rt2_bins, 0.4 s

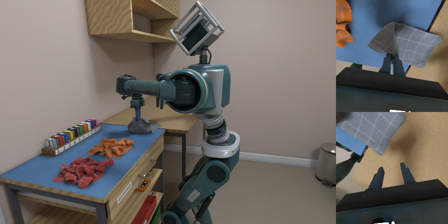R 426 -320 932, 8 0 -100, 83 -56 7, 44. L 470 -90 913, -1 -1 -100, 12 -99 1, 8. Base. Camera -217 1005 1303, 38 -88 -27, -92 -39 -2

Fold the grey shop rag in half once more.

0 128 128 128 128 128 128 153 128 126 129 128 128 128 239 128 128 128
